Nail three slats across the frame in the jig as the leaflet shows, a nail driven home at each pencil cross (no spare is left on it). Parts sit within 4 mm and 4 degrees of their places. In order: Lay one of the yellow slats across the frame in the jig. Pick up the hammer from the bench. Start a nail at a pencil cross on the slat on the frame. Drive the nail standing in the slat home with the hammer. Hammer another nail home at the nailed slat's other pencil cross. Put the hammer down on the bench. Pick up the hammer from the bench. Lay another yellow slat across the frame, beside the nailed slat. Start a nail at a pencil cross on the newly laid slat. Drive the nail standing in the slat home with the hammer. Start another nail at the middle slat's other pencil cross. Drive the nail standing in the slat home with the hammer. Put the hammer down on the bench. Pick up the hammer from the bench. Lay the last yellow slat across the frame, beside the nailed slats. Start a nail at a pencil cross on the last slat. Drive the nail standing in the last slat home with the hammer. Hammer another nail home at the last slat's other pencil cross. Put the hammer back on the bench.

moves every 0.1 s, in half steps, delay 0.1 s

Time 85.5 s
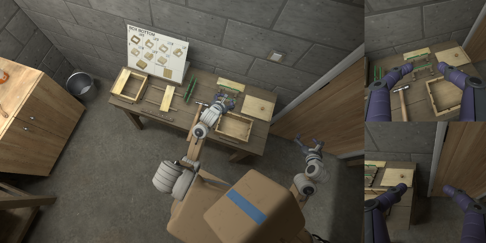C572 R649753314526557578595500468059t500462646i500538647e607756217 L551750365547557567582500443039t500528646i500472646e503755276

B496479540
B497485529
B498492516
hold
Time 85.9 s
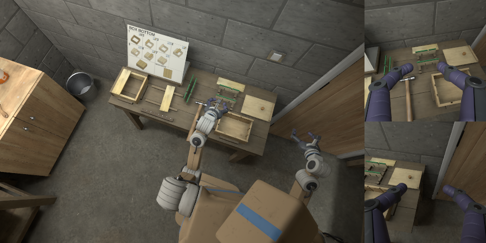C572 R645753320517557580598501479059t500462646i500538647e615756220 L542750360539557572588500453039t500528646i500472646e504755264

hold
hold
hold
hold
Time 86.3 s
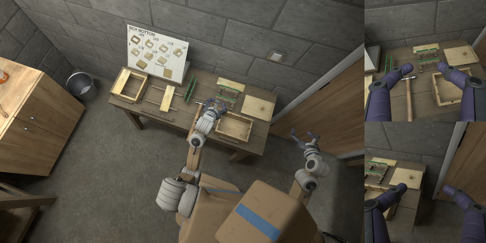C572 R645753320517557580598500479059t500462646i500538647e615756220 L541750360539557572588500453039t500528646i500472646e504755264

hold
R498502498 L498502498
R498512498e499514504 L498512498e499514504
R498524498e501530504 L498524498e501530504
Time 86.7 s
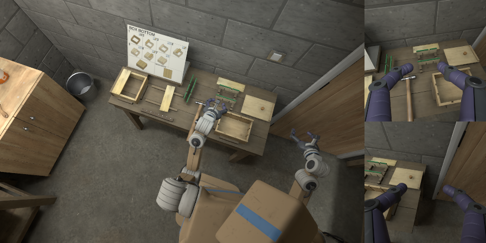C572 R645753320517557580598500479059t500462646i500538647e615756220 L541751360539557572588500453039t500528646i500472646e504755264

R498536498e501540504 L500536498e501540504
R500544498e496542501 L500544498e498542502
R500550498e490540500 L498550498e492544498
R498546498e492540500 L498544498e496542501
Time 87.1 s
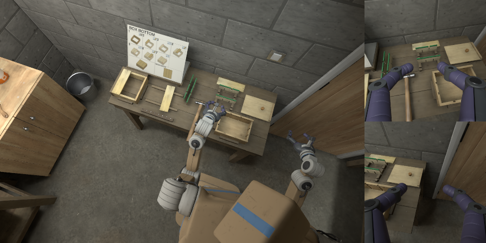C572 R645763320517557580598500479059t500462646i500538647e614764220 L541760360539558572588500453039t500528646i500472646e504763264

R499540496e498540502 L498538498e499540504
R500536498e502540502 L498538498e499540504
R500534498e503540505 L500536498e501540504
R500536498e501540504 L500536498e502540502
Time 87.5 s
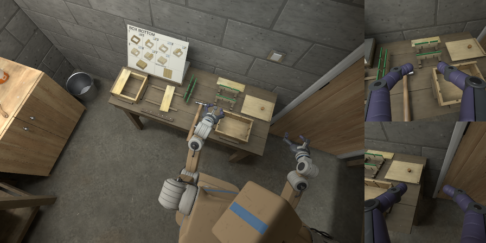C572 R645772320517557580598500479059t500462646i500538647e613773219 L541770360539557572588500453039t500528646i500472646e503772263

R498538498e500540502 L500536498e502540502
R498540498e500540502 L498538498e500540502
R498538498e502540502 L499538496e499540504
R500536498e499540504 L498538498e499540504
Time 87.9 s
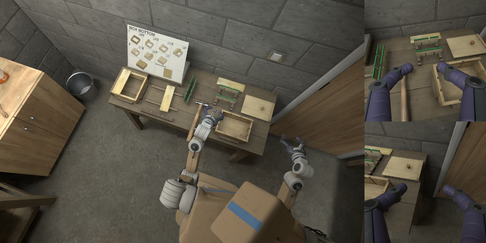C572 R645781320517557580598500479059t500462646i500538647e613782219 L541779360539557572588500453039t500528646i500472646e503781263

R500538498e499542504 L498538498e501542504
R498538498e502542502 L500538498e502542502
R498538498e502542502 L500538498e502542502
R498532498e507542504 L500534498e505540505
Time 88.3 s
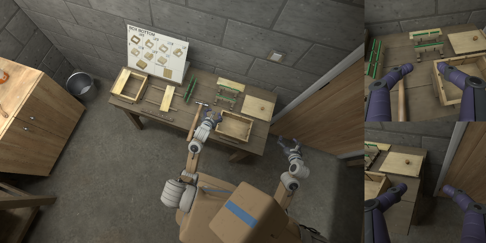C572 R645790320517557580598500479059t500462646i500538647e614791219 L542788360539557572588500453039t500528646i500472646e503790263

R500520498e513536507 L498520498e508532508
R500508498e509518506 Le505516507
hold
hold
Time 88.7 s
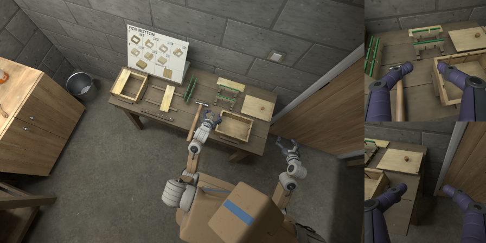C572 R645794320517557580598500479059t500462646i500538647e616798220 L541792360539557572588500453039t500528646i500472646e504797264

hold
hold
L473528518493494505500t500501500
L448558539484490507500
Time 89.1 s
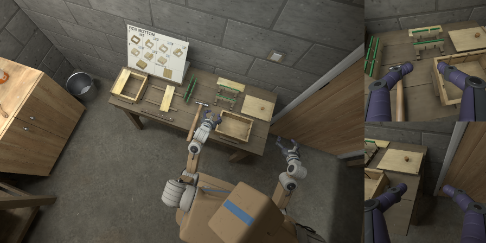C572 R645794320517557580598500479059t500462646i500538647e615798220 L541792360538558572588500453039t500528646i500472646e504797264

L437568549482488508500
L437568549482486508500
L434566546482486508500
L439560541484488507500
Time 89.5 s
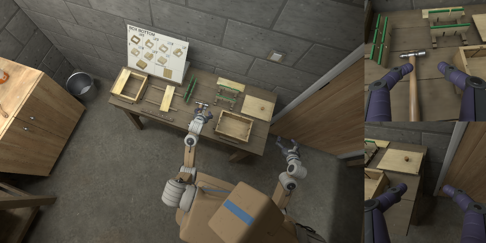C572 R645794320517557580598500479059t500462646i500538647e615798220 L527808371528570566592500462040t500529646i500472646e502796270

L464534524491492504500
hold
hold
hold
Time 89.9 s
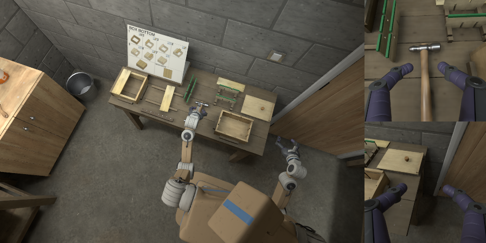C572 R645794320517557580598500479059t500462646i500538647e615798220 L521815376523574563594500466040t500529646i500472646e499794275

hold
hold
L502544509
L502586517
L502592517e478500507
